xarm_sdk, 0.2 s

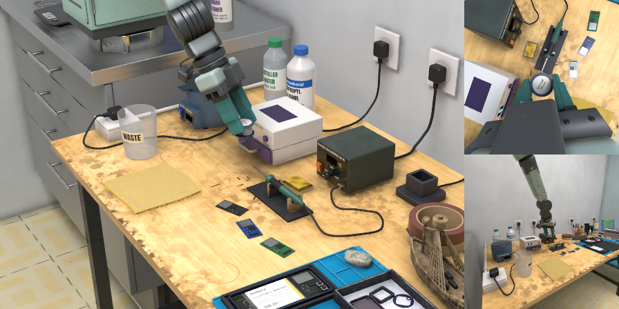R 640 -29 138, 40 25 -88, 52 -85 0, 40. Camera 1819 -719 794, -77 43 -47, 51 86 -4
arm.set_servo_cartesian([640.2, -28.9, 138.0, -179.8, -27.9, 31.1])
arm.set_gripper_position(364)

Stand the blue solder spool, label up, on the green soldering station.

arm.set_servo_cartesian([667.0, 21.2, 145.4, -179.8, -27.9, 29.3])
arm.set_gripper_position(274)
